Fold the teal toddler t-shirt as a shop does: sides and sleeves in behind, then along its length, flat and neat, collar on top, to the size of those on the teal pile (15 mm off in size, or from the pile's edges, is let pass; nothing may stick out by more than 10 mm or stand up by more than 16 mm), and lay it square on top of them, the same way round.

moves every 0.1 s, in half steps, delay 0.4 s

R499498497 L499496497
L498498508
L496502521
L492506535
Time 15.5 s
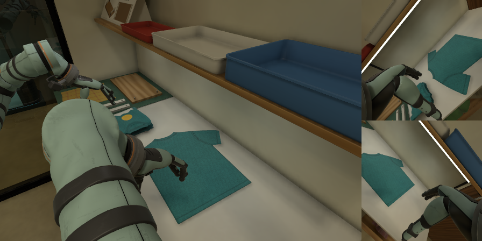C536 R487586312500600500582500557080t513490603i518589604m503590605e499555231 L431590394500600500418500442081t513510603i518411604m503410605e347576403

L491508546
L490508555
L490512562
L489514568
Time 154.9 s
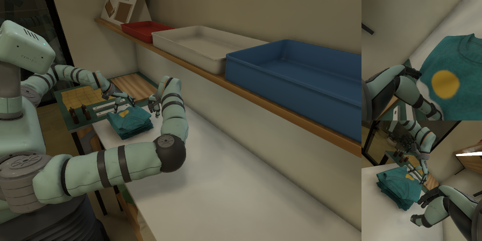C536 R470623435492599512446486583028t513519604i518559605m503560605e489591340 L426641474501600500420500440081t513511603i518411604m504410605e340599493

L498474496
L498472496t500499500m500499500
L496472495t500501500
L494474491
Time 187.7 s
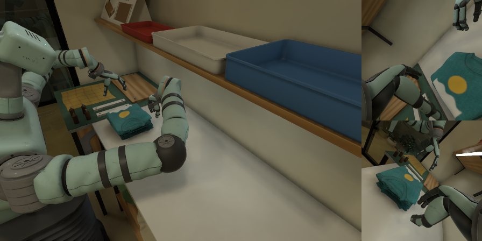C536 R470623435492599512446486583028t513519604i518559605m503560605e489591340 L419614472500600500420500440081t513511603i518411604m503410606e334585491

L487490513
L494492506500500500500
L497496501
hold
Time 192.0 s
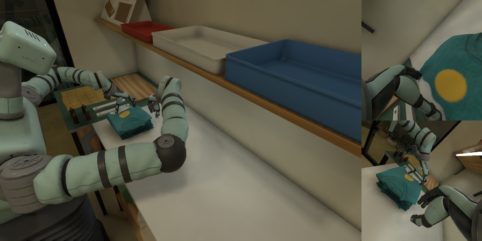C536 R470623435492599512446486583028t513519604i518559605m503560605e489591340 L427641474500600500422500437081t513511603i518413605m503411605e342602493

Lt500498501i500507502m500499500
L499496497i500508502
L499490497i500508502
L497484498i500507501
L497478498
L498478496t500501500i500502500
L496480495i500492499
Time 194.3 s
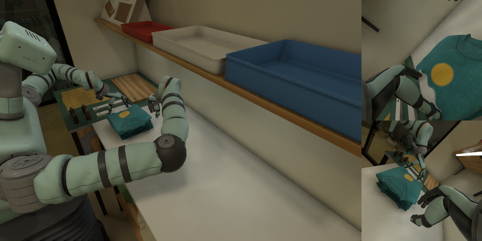C536 R470623435492599512446486583028t513519604i518559605m503560605e489591340 L420640469500600500424500435081t513510603i517413605m503410605e338598493

Li501497499
hold
Lt500501500m500501500
hold
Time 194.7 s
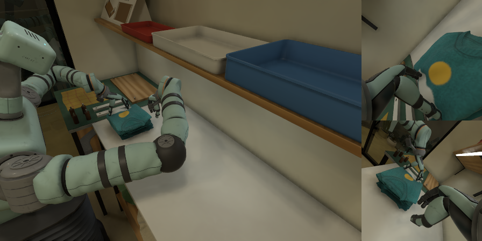C536 R470623435492599512446486583028t513519604i518559605m503560605e489591340 L420641469500600500425500434081t513510603i517412605m503410605e338599493

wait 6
Lt500499500
hold
Li500499499
hold
hold
L499494497i500497499
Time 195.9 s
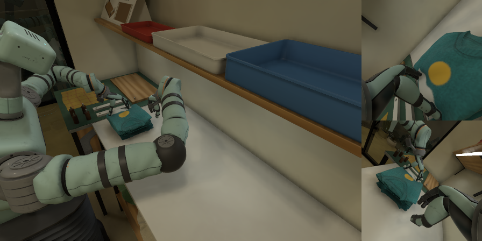C536 R470623435492599512446486583028t513519604i518559605m503560605e489591340 L420641469500600500425500434081t513511603i518411604m504410605e338600493

L499488497
L499484497
L499482497i500499500
L499480497t500501500i500501500
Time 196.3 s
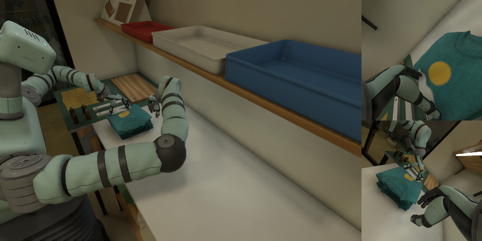C536 R470623435492599512446486583028t513519604i518559605m503560605e489591340 L420641469500600500425500434081t513510603i518412605m504410605e338599493

L500478496
L500480496
L501484494
L506490490
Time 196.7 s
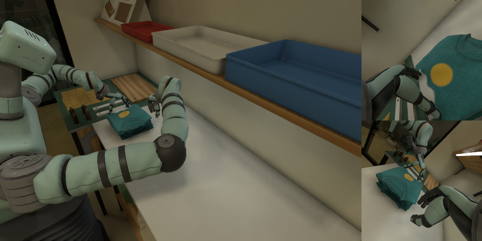C536 R470623435492599512446486583028t513519604i518559605m503560605e489591340 L420638469500600500425500434081t513510603i518410604m504411605e338598493

L512494481
L521494470
L530496460
L536496454
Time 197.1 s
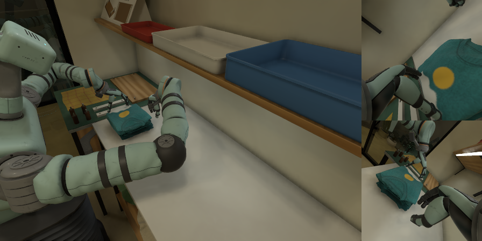C536 R470623435492599512446486583028t513519604i518559605m503560605e489591340 L421635468500600500425500434081t513511603i518411604m503411605e339596493

L538496450
L534496453
L527496460
L518496471
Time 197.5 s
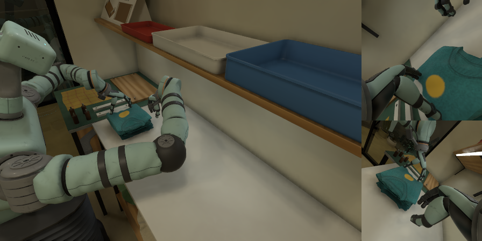C536 R470623435492599512446486583028t513519604i518559605m503560605e489591340 L427635461500600500425500434081t513511603i518411604m503411605e353599493

L509498485
L504504490
L501508494
L500512496
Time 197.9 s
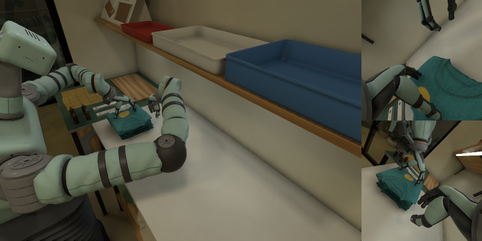C536 R470623435492599512446486583028t513519604i518559605m503560605e489591340 L434635452500600500425500434081t513511603i518411604m503411605e365599491

L500514496
L500514496
L499512497
L499510497
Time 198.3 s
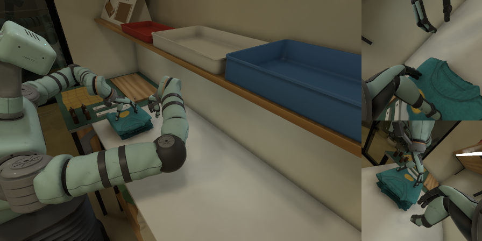C536 R470623435492599512446486583028t513519604i518559605m503560605e489591340 L435637451500600500425500434081t513511603i518411604m503411605e367601491

L499508497m500499500
hold
hold
L498502499t500499500
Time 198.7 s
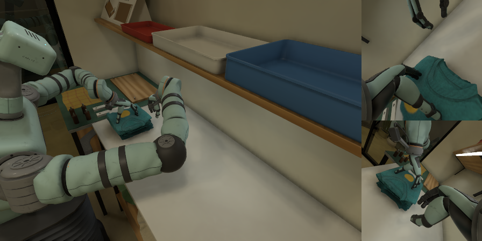C536 R470623435492599512446486583028t513519604i518559605m503560605e489591340 L435640451500600500425500434081t513511603i518411604m503411605e367603491

Lm501500501
hold
hold
hold
L501498498i500501500
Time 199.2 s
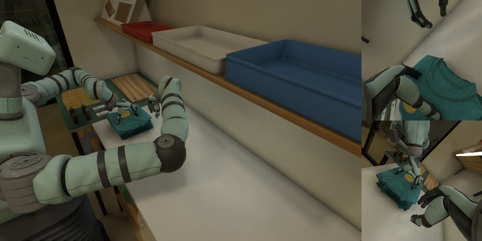C536 R470623435492599512446486583028t513519604i518559605m503560605e489591340 L435641451501600500425501434081t513511603i518411604m503410605e367604491

L499494497t501500500
L498492499
L498488499i500499500
L498482499e500500500
L498478499
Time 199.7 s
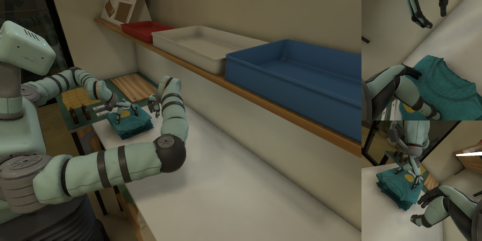C536 R470623435492599512446486583028t513519604i518559605m503560605e489591340 L435640451501600500425501434081t512510603i518411604m503410605e367603491

L499476497
L498474499t499500500
L496474500
L494474501
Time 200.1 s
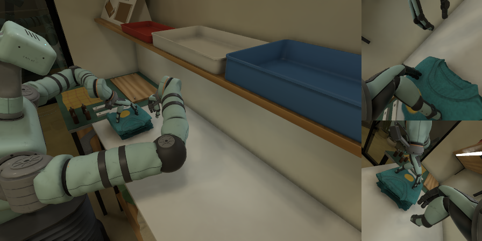C536 R470623435492599512446486583028t513519604i518559605m503560605e489591340 L435638451500600500425500434081t513510603i518410604m504410606e367602491

L493472507500502500500
L487470513
L484468518500502500500
L482470522500504500500
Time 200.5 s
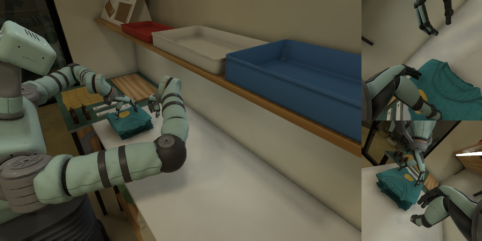C536 R470623435492599512446486583028t513519604i518559605m503560605e489591340 L435633451500600500425500434081t513511603i518410604m504410606e367599491

L480470525
L477470526500504500500
L477472526
L476474527502504501500e464500501
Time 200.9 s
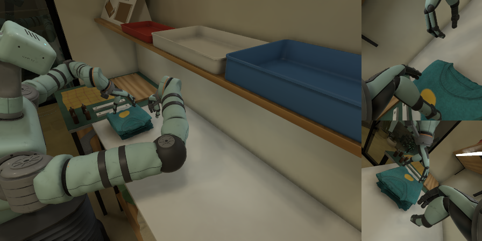C536 R470623435492599512446486583028t513519604i518559605m503560605e489591340 L432627455500600499424500435081t512510603i518410604m504410606e360594492

L479476527e467500501
L481478523500502500500
L484480518500502500500
L486484515
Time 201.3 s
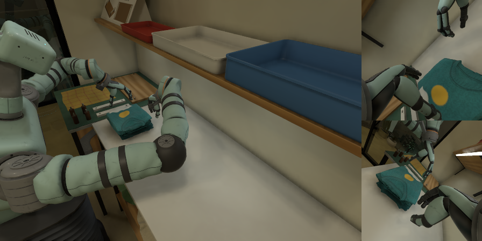C536 R470623435492599512446486583028t513519604i518559605m503560605e489591340 L428622460500600499422500437081t512510603i518410604m504410606e353591493

L492488509500502500500
L497494501
hold
hold
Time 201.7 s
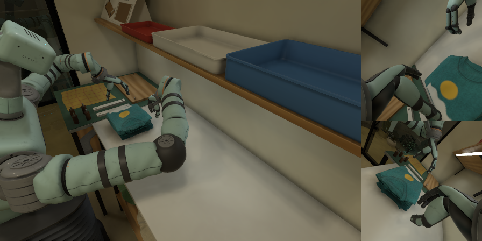C536 R470623435492599512446486583028t513519604i518559605m503560605e489591340 L424618466500600500421500439081t512510603i518410604m504410606e345590493

hold
hold
hold
hold
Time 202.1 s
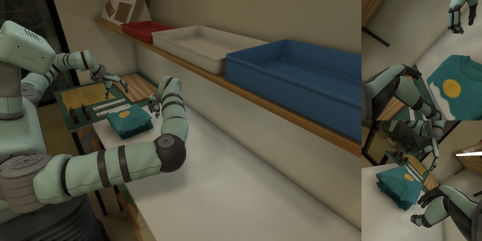C536 R470623435492599512446486583028t513519604i518559605m503560605e489591340 L423616467500600500420500440081t512510603i518410604m504410606e343589493

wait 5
R498496492t500497500i500503500m500502500 L497496501
R498496485i500502500 L496496502
R499496478t500495500i500505500m500505500 L494494501
R501496475t500498500i500502500m500502500 L493494503
R501496472t500495500i500505500m500505500 L495494504
R499498471499498502500t500498500i500502500m500502500 L494494506
R499496467t500494500i500505500m500505500 L491492506
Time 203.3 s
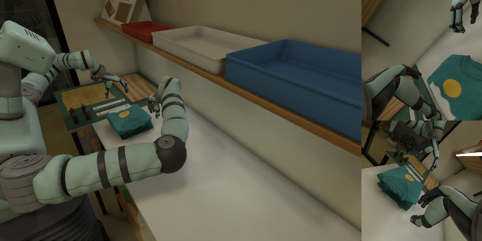C536 R470623434493599512446486583031t513517604i518561605m503561605e490591338 L423616468500600499420500440081t512510603i518410604m504410606e342589493

R499496464500498500500t500498500i500501500m500501500 L491492506
R499496464t500494500i500506500m500506500 L491492506
R500496462500498500500t500498500i500502500m500502500 L491492506
R501494461t500494500i500506500m500506500 L493492507
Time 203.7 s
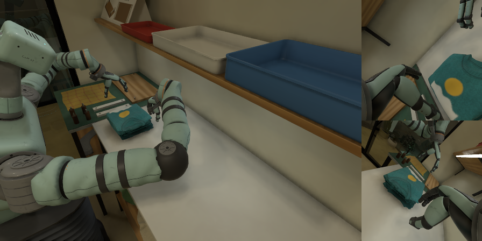C536 R470623428492599511445486582040t512513604i518566606m503566606e491591331 L421616469500600499420500440081t512510603i518410604m504410606e339588492

R500496458500498500500t500498500i500502500m500502500 L492494509
R500496458t500493500i500506500m500506500 L489494510
R499494460500496500500t500497500i500502500m500502500 L490492508
R499496460t501493500i500506500m500506500 L490492508
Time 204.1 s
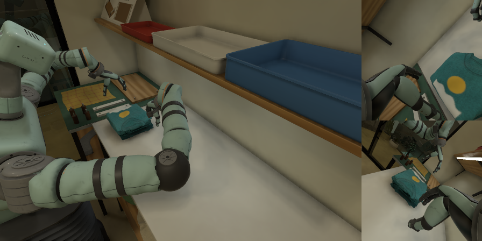C536 R470623421492599512444486582049t512509605i518570606m503570606e491591325 L420615471500600500420500440081t512510603i518410604m504410606e337587492

R499496460t501497500i500503500m500503500 L490492508
R499496460t500494500i500506500m500507500 L490492508
R501496461497498501500t500497500i500503500m500504500 L492492509
R500496462t500494500i500506500m500506500 L493492507
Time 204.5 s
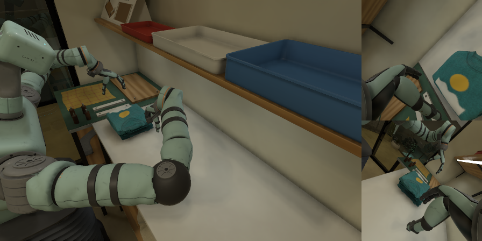C536 R471622411492599512443486581059t512503605i518575606m503575606e491590315 L418614473500600500420500440081t512510603i518410604m504410606e332586491

R498496466500498500500t500497500i500503500 L491494506
R498496468t500495499i500505499m500505499 L491494506
R500496469500498500500 L491494506
R499496471t500495499i500504499m500505500 L493494507
